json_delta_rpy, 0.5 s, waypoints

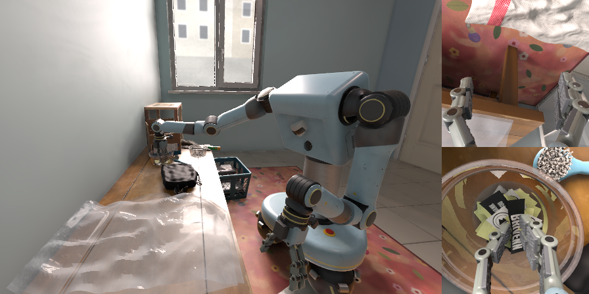R 607 -664 417, -6 -11 -99, -59 80 -5, 13. L 486 240 385, 25 0 -97, 1 100 0, 104. Camera 823 541 850, -45 -85 -28, -89 46 1

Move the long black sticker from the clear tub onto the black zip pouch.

{"right": {"position": {"x": -0.1, "y": -0.9, "z": 6.3}, "rotation": {"roll": 0.0, "pitch": -0.1, "yaw": 0.0}, "grip": 0.31}, "left": {"position": {"x": 0.0, "y": 0.0, "z": 0.1}, "rotation": {"roll": 0.1, "pitch": -0.1, "yaw": 0.5}}}
